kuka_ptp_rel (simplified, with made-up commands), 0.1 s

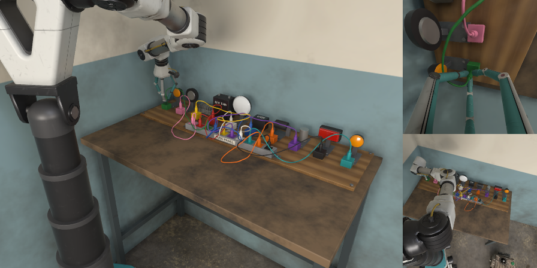R joints 66 20 -93 64 59 -57 -69, 752 -102 65, 32 4 -95, -54 83 -14, 7, tips 0 -9 198, 10 6 198, -8 4 198. Torso joints 518. Base. Camera -655 -488 608, 88 13 -46, 14 -99 -1

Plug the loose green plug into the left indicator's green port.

PTP_REL {A1 -0.10, A2 -0.02, A3 0.00, A4 -0.19, A5 0.00, A6 0.15, A7 -0.12}
GRIP(0.0)
